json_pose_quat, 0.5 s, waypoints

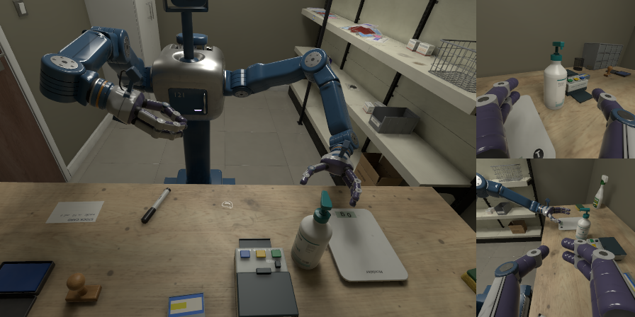R 659 39 290, -2 91 -41, 100 2 0, 19, tips 0 -18 146, 12 17 147, -12 18 147. L 702 421 132, 86 -50 -7, -50 -86 0, 114, tips 0 66 145, 12 -65 147, -12 -65 147. Camera 1155 128 580, -79 8 -61, 5 100 7
{"right": {"position": [0.659, 0.039, 0.290], "rotation": [0.388, -0.589, -0.600, -0.378], "gripper": 0.019, "thumb": [0.000, -0.018, 0.146], "index": [0.012, 0.017, 0.147], "middle": [-0.012, 0.018, 0.147]}, "left": {"position": [0.702, 0.421, 0.132], "rotation": [0.178, 0.705, -0.191, 0.660], "gripper": 0.114, "thumb": [0.000, 0.066, 0.145], "index": [0.012, -0.065, 0.147], "middle": [-0.012, -0.065, 0.147]}}

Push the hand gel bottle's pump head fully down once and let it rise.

{"done": true}
